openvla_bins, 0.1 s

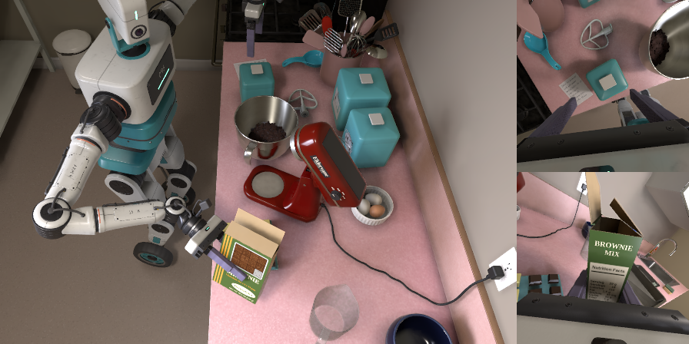R -33 266 1085, 78 63 -7, -43 44 -79, 45. L -13 -476 1445, -3 57 82, -21 80 -56, 128. Base. Camera 1186, 3 -57 -82

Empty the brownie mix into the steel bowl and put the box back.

126 144 121 138 139 130 86 128 128 128 128 128 128 255 128 128 128
